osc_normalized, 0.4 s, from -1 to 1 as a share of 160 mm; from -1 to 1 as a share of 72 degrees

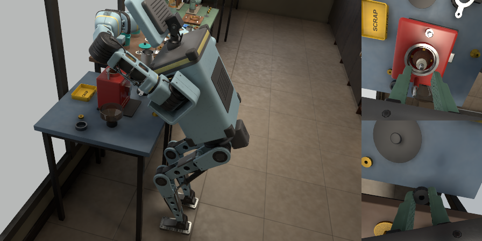R 560 -253 905, 0 0 -100, 91 42 0, 22. L 444 -4 1050, 1 1 -100, -100 0 -1, 32. Base. Camera -181 1442 1837, 14 -79 -59, -97 -23 9

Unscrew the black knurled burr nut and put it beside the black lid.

[-0.005, 0.002, -0.622, 0.006, 0.004, -0.301, 1.00, 0.000, 0.000, 0.000, 0.000, 0.000, 0.000, 0.42, 0.000, 0.000, 0.000]
